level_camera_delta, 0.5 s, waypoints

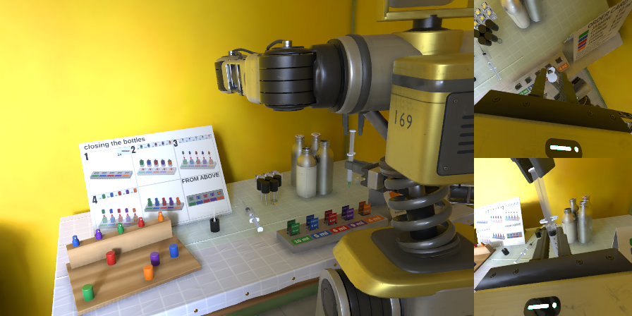R 307 349 951, -55 0 84, 84 0 55, 15. L 304 251 955, 13 94 32, 93 0 -37, 26. Base. Camera 1293, -1 31 95, 100 4 0

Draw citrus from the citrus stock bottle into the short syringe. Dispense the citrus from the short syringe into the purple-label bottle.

R501512501499500500485 L499512500500500500500 B500500500
